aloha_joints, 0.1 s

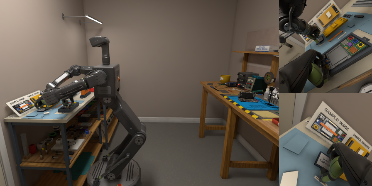R joints 93 -1 -114 71 -118 64 -88, 580 58 11, -1 0 -100, 99 -10 -1, 33, tips 15 14 109, 15 80 110, 7 43 74, -10 40 66, -21 39 60. L joints 70 31 -90 138 34 -103 99, 352 61 35, 0 0 -100, -100 2 0, 4, tips 18 -33 107, 19 -59 108, 6 -45 62, -10 -42 56, -22 -42 51. Torso joints 429. Base. Camera -300 1425 518, 4 -97 -25, -100 -4 -1
[1.230, 0.538, -1.576, 2.402, 0.596, -1.801, 1.719, 0.05, 0.018, -0.033, 0.107, 0.019, -0.059, 0.108, 0.006, -0.045, 0.062, -0.010, -0.042, 0.056, -0.022, -0.042, 0.051, 1.626, -0.021, -1.998, 1.233, -2.065, 1.110, -1.541, 0.35, 0.015, 0.014, 0.109, 0.015, 0.080, 0.110, 0.007, 0.043, 0.074, -0.010, 0.040, 0.066, -0.021, 0.039, 0.060, 0.429, 0.000, 0.000, 0.000]

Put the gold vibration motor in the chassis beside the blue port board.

[1.225, 0.534, -1.577, 2.396, 0.594, -1.801, 1.723, 0.00, 0.018, -0.039, 0.103, 0.019, -0.052, 0.105, 0.006, -0.044, 0.063, -0.010, -0.042, 0.057, -0.021, -0.042, 0.051, 1.626, -0.021, -1.998, 1.231, -2.065, 1.108, -1.542, 0.35, 0.015, 0.013, 0.109, 0.015, 0.080, 0.110, 0.007, 0.043, 0.074, -0.010, 0.040, 0.066, -0.021, 0.039, 0.059, 0.429, 0.000, 0.000, 0.000]
